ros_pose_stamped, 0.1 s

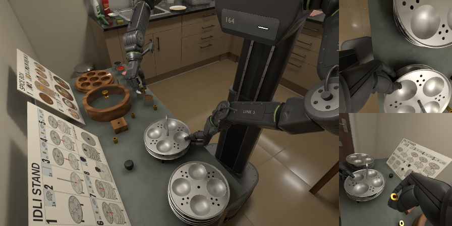R 384 -261 184, -13 39 -91, 94 35 1, 6, tips 12 25 104, 13 51 105, 6 37 56, -8 36 50, -18 34 45. L 370 -16 57, 49 -79 -35, 15 -32 93, 0, tips 13 -34 105, 19 -45 105, 4 -43 104, -8 -32 49, -18 -35 43. Base. Camera 746 297 632, -50 -55 -67, -72 69 -2
right_pose: {position: {x: 0.3840, y: -0.2611, z: 0.1842}, orientation: {x: -0.558, y: -0.803, z: -0.123, w: 0.170}}
right_gripper: {position: 0.0061}
right_thumb: {thumb_x: 0.0122, thumb_y: 0.0253, thumb_z: 0.1045}
right_index: {index_x: 0.0129, index_y: 0.0514, index_z: 0.1053}
right_middle: {middle_x: 0.0055, middle_y: 0.0368, middle_z: 0.0559}
right_ring: {ring_x: -0.0083, ring_y: 0.0355, ring_z: 0.0500}
right_little: {little_x: -0.0183, little_y: 0.0340, little_z: 0.0453}
left_pose: {position: {x: 0.3696, y: -0.0158, z: 0.0568}, orientation: {x: 0.796, y: 0.208, z: 0.167, w: 0.543}}
left_gripper: {position: 0.0000}
left_thumb: {thumb_x: 0.0133, thumb_y: -0.0344, thumb_z: 0.1045}
left_index: {index_x: 0.0189, index_y: -0.0449, index_z: 0.1050}
left_middle: {middle_x: 0.0043, middle_y: -0.0431, middle_z: 0.1043}
left_ring: {ring_x: -0.0080, ring_y: -0.0319, ring_z: 0.0494}
left_little: {little_x: -0.0182, little_y: -0.0346, little_z: 0.0429}
base: {forward: 0.0000, left: 0.0000, turn_left: 0.000}

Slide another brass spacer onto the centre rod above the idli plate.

right_pose: {position: {x: 0.3840, y: -0.2610, z: 0.1843}, orientation: {x: -0.558, y: -0.803, z: -0.123, w: 0.170}}
right_gripper: {position: 0.0000}
right_thumb: {thumb_x: 0.0123, thumb_y: 0.0293, thumb_z: 0.1035}
right_index: {index_x: 0.0131, index_y: 0.0470, index_z: 0.1040}
right_middle: {middle_x: 0.0054, middle_y: 0.0375, middle_z: 0.0560}
right_ring: {ring_x: -0.0084, ring_y: 0.0350, ring_z: 0.0497}
right_little: {little_x: -0.0181, little_y: 0.0340, little_z: 0.0454}
left_pose: {position: {x: 0.3691, y: -0.0156, z: 0.0516}, orientation: {x: 0.796, y: 0.208, z: 0.168, w: 0.543}}
left_thumb: {thumb_x: 0.0160, thumb_y: -0.0664, thumb_z: 0.0861}
left_index: {index_x: 0.0160, index_y: -0.0293, index_z: 0.0974}
left_middle: {middle_x: 0.0042, middle_y: -0.0291, middle_z: 0.0960}
left_ring: {ring_x: -0.0081, ring_y: -0.0326, ring_z: 0.0491}
left_little: {little_x: -0.0180, little_y: -0.0347, little_z: 0.0428}
base: {forward: -0.0002, left: -0.0001, turn_left: 0.000}
